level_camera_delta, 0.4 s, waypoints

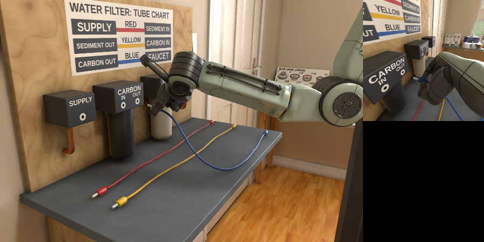R -73 223 859, -52 76 38, 42 -16 89, 2, tips 21 40 129, 25 67 131, 8 55 75, -14 52 67. Base. Camera 1251, 0 29 96, 100 0 0

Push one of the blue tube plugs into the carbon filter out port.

R500500500500500500498t502511495i501490495m500500500r500500500 B500500500
